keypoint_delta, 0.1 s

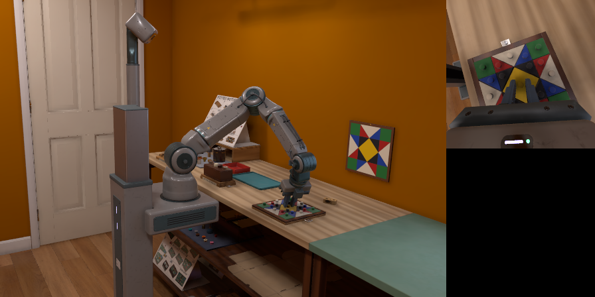R 277 570 1628, -14 88 46, 96 0 29, 20. Base. Camera 604, 1 21 98, 100 -2 0

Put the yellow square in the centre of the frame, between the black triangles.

R500486500500501499500501499 B500500500
